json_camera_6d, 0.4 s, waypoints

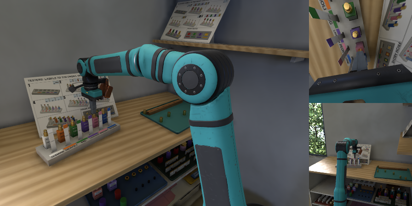R -312 41 825, -6 92 39, -79 -28 54, 0. Camera 488, 5 -92 -38
{"arm": {"position": [-0.312, 0.041, 0.825], "rotation": [-0.608, 0.277, -0.744, -0.792, -0.278, 0.543], "gripper": 0.000}}

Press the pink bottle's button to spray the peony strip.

{"arm": {"position": [-0.323, 0.033, 0.805], "rotation": [-0.607, 0.276, -0.745, -0.793, -0.272, 0.545], "gripper": 0.000}}
